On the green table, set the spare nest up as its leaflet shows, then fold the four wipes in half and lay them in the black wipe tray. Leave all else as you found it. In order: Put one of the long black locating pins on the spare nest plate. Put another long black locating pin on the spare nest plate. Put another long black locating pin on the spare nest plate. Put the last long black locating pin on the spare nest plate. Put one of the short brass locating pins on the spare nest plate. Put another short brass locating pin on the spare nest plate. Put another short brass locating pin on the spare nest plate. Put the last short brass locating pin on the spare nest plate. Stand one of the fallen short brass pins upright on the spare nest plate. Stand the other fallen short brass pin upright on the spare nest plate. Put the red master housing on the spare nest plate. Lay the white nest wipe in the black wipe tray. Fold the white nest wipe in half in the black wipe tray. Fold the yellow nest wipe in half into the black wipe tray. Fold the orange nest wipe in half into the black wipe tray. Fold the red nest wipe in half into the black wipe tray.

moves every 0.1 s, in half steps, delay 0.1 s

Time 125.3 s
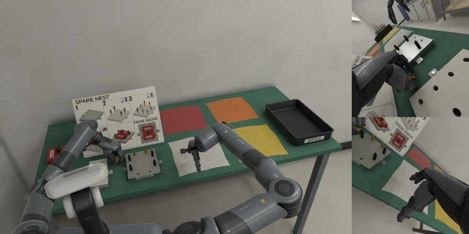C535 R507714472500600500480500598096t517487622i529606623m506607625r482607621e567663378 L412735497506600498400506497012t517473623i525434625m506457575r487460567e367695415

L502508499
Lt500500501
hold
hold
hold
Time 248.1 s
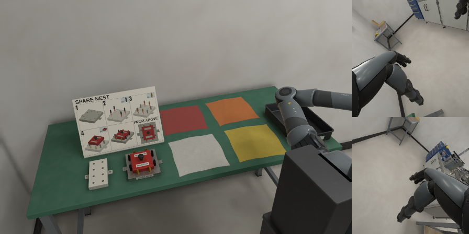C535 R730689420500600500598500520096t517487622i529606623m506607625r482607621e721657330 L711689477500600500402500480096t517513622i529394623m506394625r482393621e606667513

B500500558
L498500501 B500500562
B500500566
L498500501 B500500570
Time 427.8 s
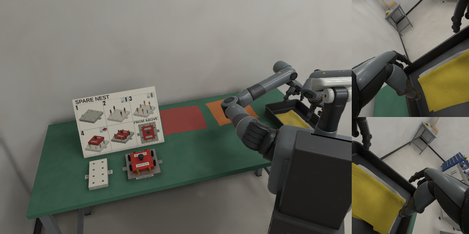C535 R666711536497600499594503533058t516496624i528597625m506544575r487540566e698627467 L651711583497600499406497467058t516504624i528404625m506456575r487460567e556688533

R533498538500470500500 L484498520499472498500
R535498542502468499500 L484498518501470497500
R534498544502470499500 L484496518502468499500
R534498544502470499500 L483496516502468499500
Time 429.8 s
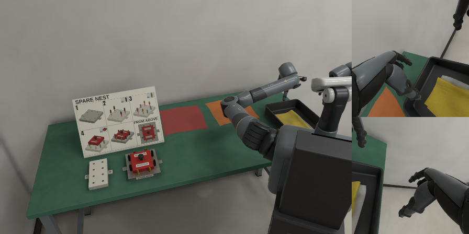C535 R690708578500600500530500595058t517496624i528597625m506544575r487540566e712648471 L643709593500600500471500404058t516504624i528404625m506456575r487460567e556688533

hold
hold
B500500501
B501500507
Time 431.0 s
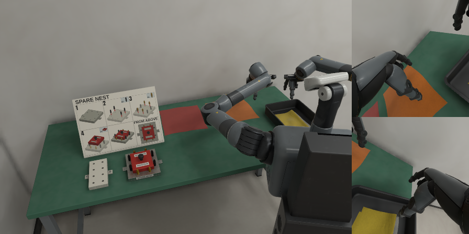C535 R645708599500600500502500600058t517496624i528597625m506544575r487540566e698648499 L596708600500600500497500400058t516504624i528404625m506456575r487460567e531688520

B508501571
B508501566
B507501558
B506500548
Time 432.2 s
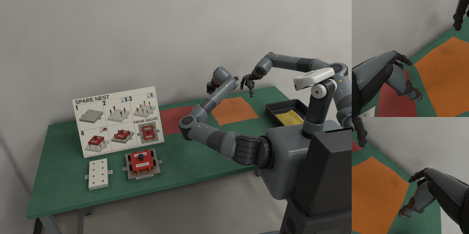C535 R592708606500600500472500596058t517496624i528597625m506544575r487540566e669648528 L544708592500600500528500404058t516504624i528404625m506456575r487460567e504688495

hold
hold
R500502500 L500502500
R500506500 L501506502
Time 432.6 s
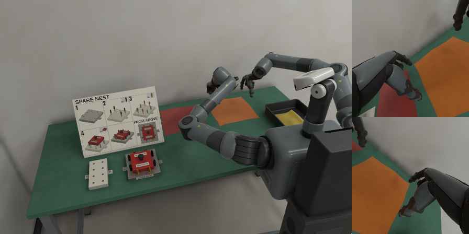C535 R592709606500600500472500596058t517496624i528597625m506544575r487540566e669648528 L544708593500600500528500404058t516504624i528404625m506456575r487460567e504688495

R503512501 L502512504
R503516503 L503516503
R503522503500502500500 L504522505500502500500
R503526503 L503528507
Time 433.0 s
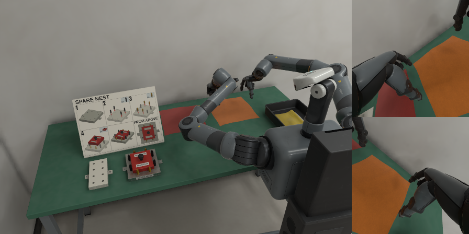C535 R592712606500600500472500596058t517496624i528597625m506544575r487540566e669649529 L545711593500600500527500404058t516504624i528404625m506456575r487460567e505689495

R503530503500502500500 L503532507
R506532504 L504532509500502500500
R506534504 L506532508
R506534504500502500500 L506534508
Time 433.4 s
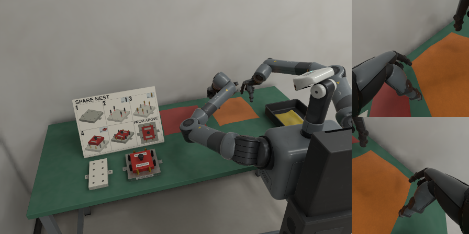C535 R593719607500600500473500596058t517496624i528597625m506544575r487540566e669653530 L546719595500600500526499403058t516504624i528404625m506456575r487460567e506692495

R505534502 L503534507
R503532503 L502534506500502500500
R501532502 L504534505
R501534502502502499500 L503534501
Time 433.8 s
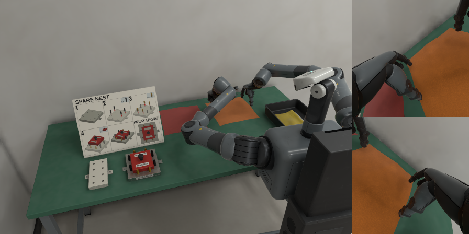C535 R594726608500600500474500597058t517496624i528597625m506544575r487540566e668655531 L546726597500600499525499403058t516504624i528404625m506456575r487460567e507694495

R502532499 L500532500
R499528498501500502500 L498530501
R499524498 L500524500
R502518499 L502518499
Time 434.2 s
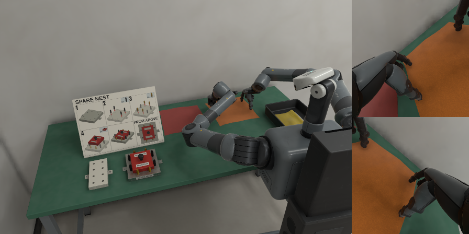C535 R594733608500600500475500597058t517496624i528597625m506544575r487540566e667658531 L546733597500600500525499403058t516504624i528404625m506456575r487460567e508698495

R500512500 L500512500
R500508500 L499508498
hold
hold
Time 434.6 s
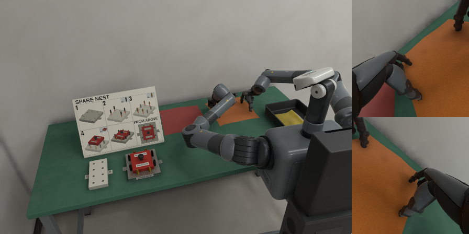C535 R594735608499600500475500597058t517496624i528597625m506544575r487540566e667659532 L546735597500600500525500403059t516504624i528403625m506456575r487460567e508699494

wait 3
R500502500t500505500i499496500 L500502500t500495500i499506500
Rt500511500i499490500 Lt500489500i499511500
Rt500512500i499490500 Lt500489500i499512500
Rt500512500i499490500 L500502500500500500500t500490500i499512500
Rt500511500i499490500 Lt500490500i499512500
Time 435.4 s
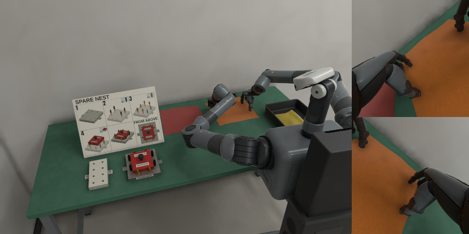C535 R594735608499600500475500597048t517503624i527590625m506544575r487540566e667659532 L546735597500600500525500403046t517496624i527410625m506456575r487460567e508699494

Rt500501500i500499500 Lt501497500i500504500r500500499
Rt501504500i500497500m500500499r500500499 Lt501495500i500506500m500500497r500500497
Rt501507500i500495500m500500497r500500497 Lt501495500i500506500
Lm500500497r500500497
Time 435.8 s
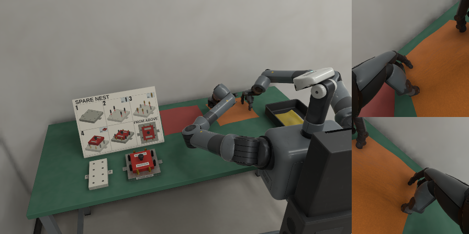C535 R594735608499600500475500597040t516508624i527584625m506544574r487540566e667659532 L546735597500600500525500403037t517490624i527417625m506456574r487460565e508699494

Rm500500497r500500497 Lt500495500i499506500m500500497r500500497
Rt501506500i500495500m500500497r500500497 Lt500495499i500506499m500500497r500500497
Rt500506499i499495499m500500497 Lt500494499i500507499m500500497r500500497
Rt500506499m500500497r500500497 Lt500494499i499507499m500500497r500500497
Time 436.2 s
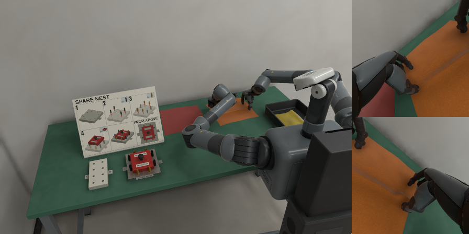C535 R594735608499600500475500597033t517513624i527581625m506544570r487540562e667659532 L546735597500600500525500403028t517484623i526422625m506456569r487460561e508699494

Rt500507499i499494499m500500497r500501498 Lm500500497r500499498
Rt500507500i499495500m500500497r500501498 L500502500t500498500
Rr500501499 Li500503500m500500501r500499501
Rt500504500r500501500 Li500502500m500500502r500500502
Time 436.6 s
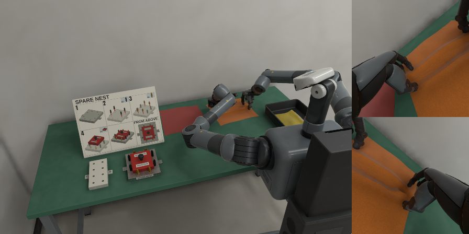C535 R594735608499600500475500597026t517518623i526576625m506544566r487541559e667659532 L546735597500600500525500403023t517480623i526425624m506456566r487459559e508699494

Rm500500501r500501501 Lt500501500m500500503r500500503
Rm500500503r500500502 Lm500500503r500501503
Ri500499500m500500504r500499503 Li500501500m500500503
Rr500499503 Lr500500502
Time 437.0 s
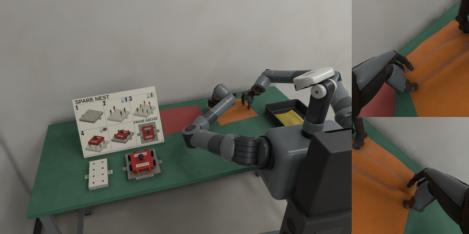C535 R594735608499600500475500597024t517519623i526574625m506544568r487541560e667659532 L546735597500600500525500403024t517481623i526425624m506456570r487459562e508699494

Rt500501500m500500503 Lm500500502r500500502
Rr500500502
Rm500500502
Rr500500502 Lm500500501r500500501
Rm500500501 Lt500501500
Rm500500501
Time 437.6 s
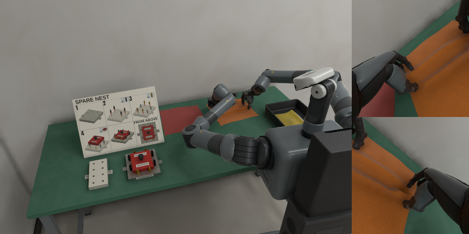C535 R594735608499600500475500597024t517519623i526574625m506544573r487541565e667659532 L546735597500600500525500403024t517481623i526425625m506456573r487459565e508699494

hold
Rm500500501 L500500500
L500494500
L501488502m500500501e497486503
L501482502e497484503
L500480500t500503501i500497501m500500502r500500502
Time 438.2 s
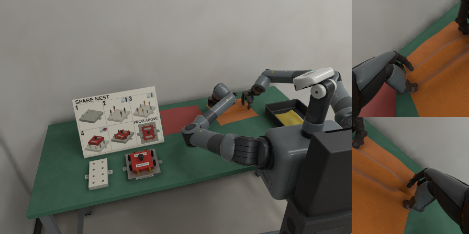C535 R594735608499600500475500597024t517519623i526574625m506544573r487541565e667659532 L547733597500600500525500403024t517481623i526426624m506456573r487459565e507697494

L500488500t500504501i500496501
hold
Li500498500
hold
hold
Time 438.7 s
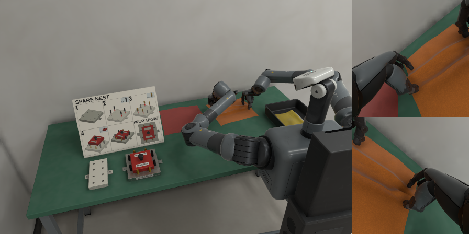C535 R594735608499600500475500597024t517519623i526574625m506544573r487541565e667659532 L547731597500600500525500403030t517485624i526422625m506456575r487459567e507697494

hold
hold
L501500502
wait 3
L500500500t500505500i500495500
L501500497t500510500i501490500
L500498496t500515500i501485500
L501498493t500515500i501486500
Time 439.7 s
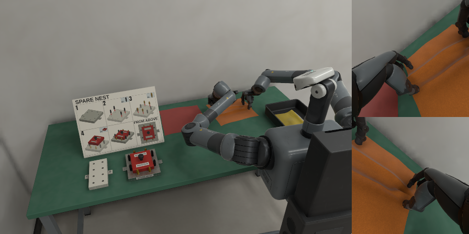C535 R594735608499600500475500597024t517519623i526574625m506544573r487541565e667659532 L547731597500600500525500403037t517490624i527417625m506456575r487459567e507697494

L503498492
L502498490
L502498490
L502498490501500502500
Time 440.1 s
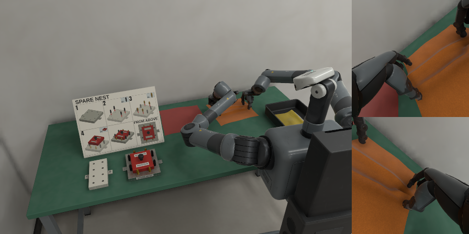C535 R594735608499600500475500597024t517519623i526574625m506544573r487541565e667659532 L547730595500600500525500403059t517505624i528403625m506456575r487459567e506697493

L503500492
L502504495500500500500
L501508497
L500510500
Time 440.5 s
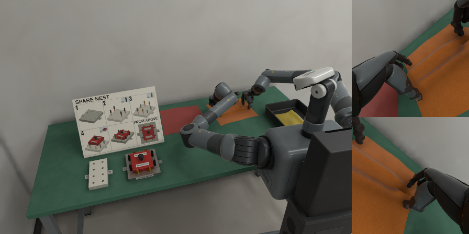C535 R594735608499600500475500597024t517519623i526574625m506544573r487541565e667659532 L548731593500600501525501403059t517505624i528403625m506456575r487459567e505697492

L500510500
L500510500
L500512500
L500512500
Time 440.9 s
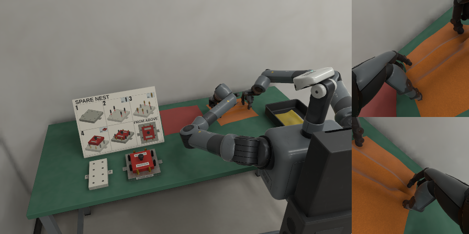C535 R594735608499600500475500597024t517519623i526574625m506544573r487541565e667659532 L548733593500600501525501403059t517505624i528403625m506456575r487459567e505698492

L500512500
L501510502
L501506502
L500504500
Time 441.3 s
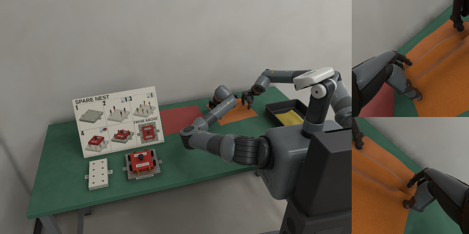C535 R594735608499600500475500597024t517519623i526574625m506544573r487541565e667659532 L548735593500600501525501403059t517505624i528403625m506456575r487459567e506699492

Lt500495501i500505501m500500499r500500499
Lt500487502i499513502m500500497r500500497
Lt501479502i499520501
L500504500500500500500m500500497r500500497
Lm500500497r500500497
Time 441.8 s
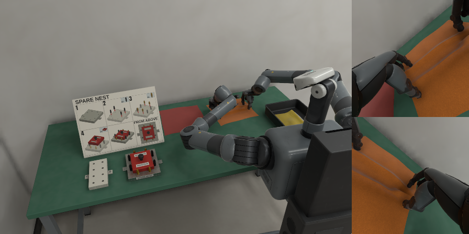C535 R594735608499600500475500597024t517519623i526574625m506544573r487541565e667659532 L548735593500600501525501403046t516496625i527412627m506456572r487459564e506699492

Lt501494499i500503499m500500497r500500497
L498508505t501486497i499510497m500500497r500500497
Lt501488497i500507498m500500497r500500497
L498506505t501490498i500504499m500500497
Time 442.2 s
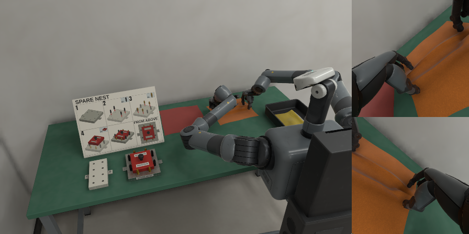C535 R594735608499600500475500597023t517520623i526574625m506544573r487541565e667659532 L548735593500600501525501403034t517489625i526423626m506456569r487459561e506699492

L498506505t501490498i500505499m500500497r500499497
L498504505t500494500i500503500m500500497
L498504505t500496500i500501500m500500499r500499499
L498504505t500497500m500500501r500500501
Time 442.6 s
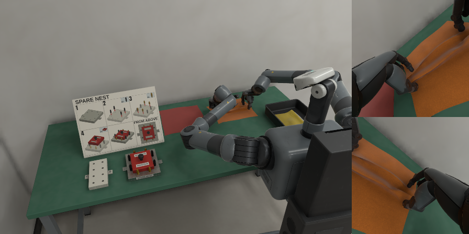C535 R594735608499600500475500597023t517520623i526574625m506544573r487541565e667659532 L547735594500600501525501403020t517479623i526431624m506456565r487458557e506699492

L498504505m500500503r500500503
L498504505t500497500m500500504r500501504
L500504504m500500504r500501504
L500504504t500498500m500500503
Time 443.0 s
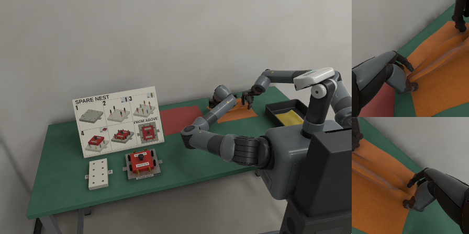C535 R594735608499600500475500597023t517520623i526574625m506544573r487541565e667659532 L547735594500600501525501403020t517480623i526430624m506456567r487459560e506699493

L498504505m500500503r500500502
L498504505r500500502
L499504507m500500502
hold
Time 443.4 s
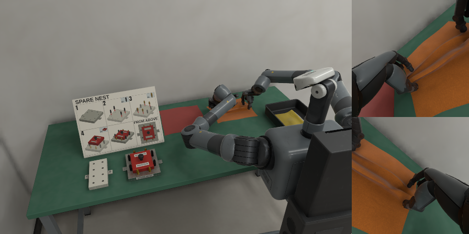C535 R594735608499600500475500597023t517520623i526574625m506544573r487541565e667659532 L547735595500600501525501403021t517481624i526430624m506456571r487459563e507699493

L498504505m500500501r500500501
L498504505i500499501
L498504505t500497500m500500501
L498504505
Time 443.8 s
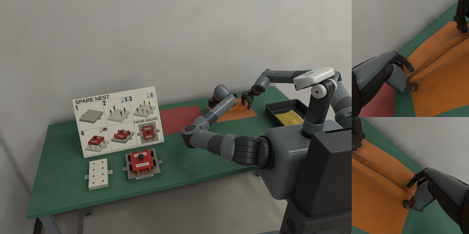C535 R594735608499600500475500597023t517520623i526574625m506544573r487541565e667659532 L547735596500600501525501403022t517481624i526430625m506456573r487459565e507699493

L499504507i500499500
Lt500496500i500500499r500500501
L498506505
L498506505
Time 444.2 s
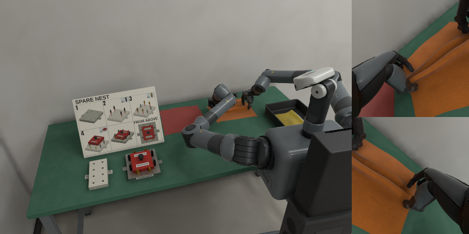C535 R594735608499600500475500597023t517520623i526574625m506544573r487541565e667659532 L547735597500600501525501403022t516481624i526430624m506456573r487459565e508699494

L498506505
Lt500500499i500494501m500500502r500500501
Lt501504499i501491501
Lt501504499i501493501
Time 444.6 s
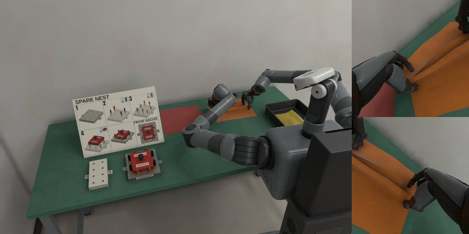C535 R594735608499600500475500597023t517520623i526574625m506544573r487541565e667659532 L547735597500600500525500403023t516482624i526429624m506456574r487459566e508699494

Lt501504499
Li500495501
Lt500501500
Rt500499500i500501500r500500501 Lt500501500i501491500
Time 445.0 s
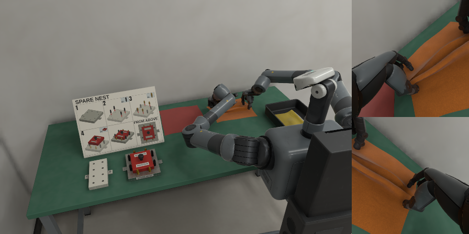C535 R594735608499600500475500597023t517520623i526574625m506544573r487541565e667659532 L547735597500600501525501403029t517487623i526426625m506456575r487459566e508699494

Rt500490502i501510502m500500501 Lt499507501i501485500
Rt500476501i502523501r500500501 Lt499512501i502477499
Rt500469499i503528499m500500502r500500501 Lt500517500i503472497
Rt500472496i502525496m500500501 Lt500522498i502480497
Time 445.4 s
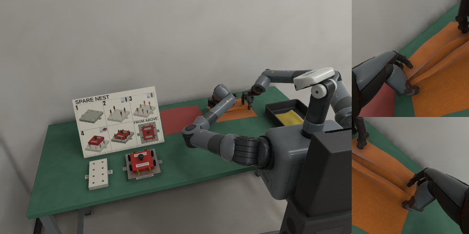C535 R594735608499600500475499597044t517507625i527589627m506544574r487541566e667659532 L546735597500600501525501403045t517493624i528407625m506456575r487459566e508699494

Rt500479494i501514496 Lt501525495i501490499
Rt501486495 Lt501522493i500499501
Rt500494498i500501500 L501502497t501515493i500503501
Rt500503501i500499500 Lt499500500
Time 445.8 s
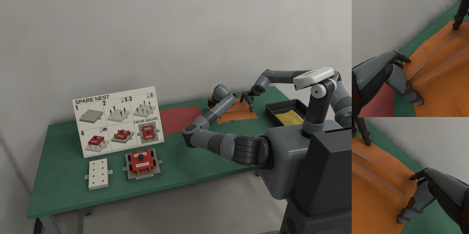C535 R594735608500600500475500597077t517482620i529607623m506544575r487541566e667660532 L546736597500600500525500403077t517517620i529392623m506456575r487459566e508699494

Rt500506503i500498501 Lt500493504
Li500501501
Rt500503501 Lt500494503
hold
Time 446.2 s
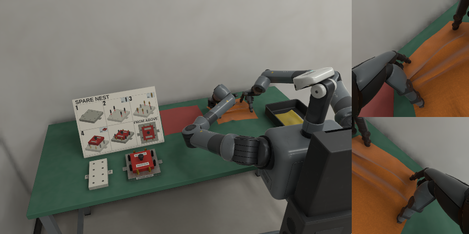C535 R594735608500600500475500597073t517486621i529606624m506544575r487541566e667659532 L547736597500600501525501403075t517516621i529394623m506456575r487459566e508699494

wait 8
Lt499499500
hold
hold
Li500501500
Lt500499500
Li500502500
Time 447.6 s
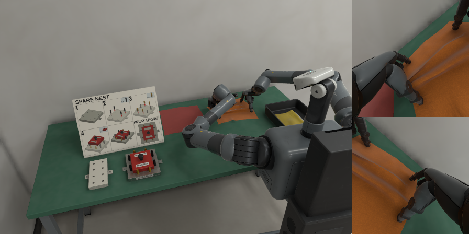C535 R594735608500600500475500597072t517487622i529605624m506544575r487541566e667659532 L547736597500600501525501403071t516513622i529395624m506456575r487459566e508699494

Li500502500
Li500503501
Lt501499500i500503501
Lt501497500i500505501
Lt500499501i499506502
Lt500502501i500506502
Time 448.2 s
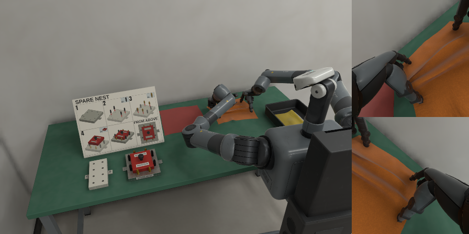C535 R594735608500600500475500597072t517487622i529605624m506544575r487541566e667659532 L547736597500600501525501403066t517510622i529399624m506456575r487459566e508699494

Li500506501
Li499506501
hold
hold
hold
Li500504501
hold
hold
Li500504501
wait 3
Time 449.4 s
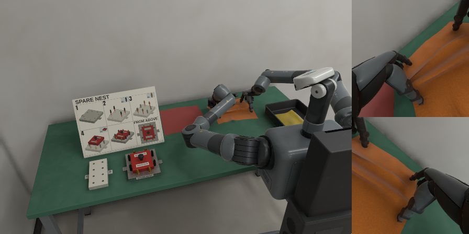C535 R594735608500600500475500597072t517487622i529605624m506544575r487541566e667659532 L547735597500600501525501403067t517513622i528403626m506456575r487459566e508699494

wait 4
Li500503500
hold
Li500502500
L501502497
Li500503501
Li500504501
Lt500501500
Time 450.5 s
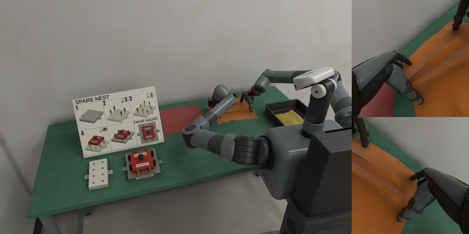C535 R594735608500600500475500597072t517487622i529605624m506544575r487541566e667659532 L547735597500600501525501403067t517512622i528403625m506456575r487459566e508699494

L501502497i500505501
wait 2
R500502500
hold
L501502497i499505501
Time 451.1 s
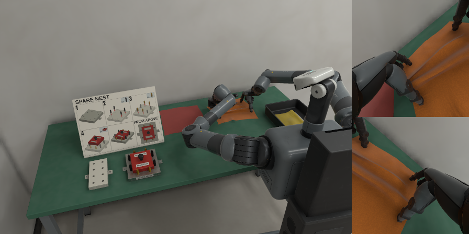C535 R594735608500600500475500597072t517487622i529605624m506544575r487541566e667660532 L547735597500600501525501403067t517513622i528403626m506456575r487459566e507699494

hold
L499504498
L499504498
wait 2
L499504498
R500502500
L501504497
hold
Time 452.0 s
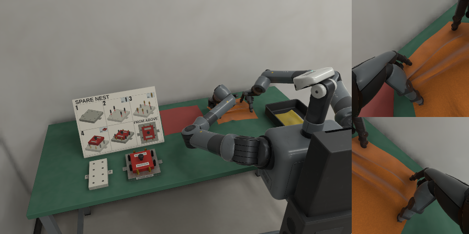C535 R594735608499600500475499597072t517487622i529605624m506544575r487541566e667660532 L547735596500600502525502403067t517513622i528403626m506456575r487459566e507699493

L501504497
Rt500501500
L499504498
hold
Li500504501
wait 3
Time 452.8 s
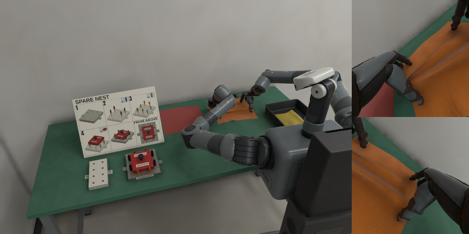C535 R594735608499600500475499597071t517487621i529606624m506544575r487541566e667660532 L547735596500600502525502403067t517513622i528403626m506456575r487459566e507699493

Rt499501500
Li500503500
Rt500502500
Rt500502500
Rt500503500
Rt500503501
Li500504501
Rt501502501 Li500505501
hold
Li499506501
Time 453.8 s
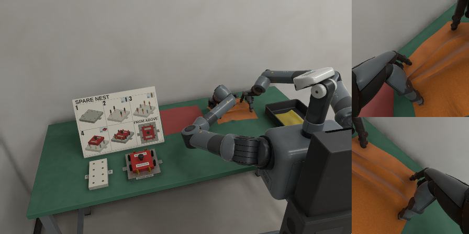C535 R594735608500600500475500597068t517491622i529606624m506544575r487541566e667660532 L547735596500600501525501403067t517513622i528403626m506456575r487459566e507699493

hold
hold
Li499506501
hold
Ri500499500 Li499507501
hold
Rt501501500
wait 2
Rt501501500
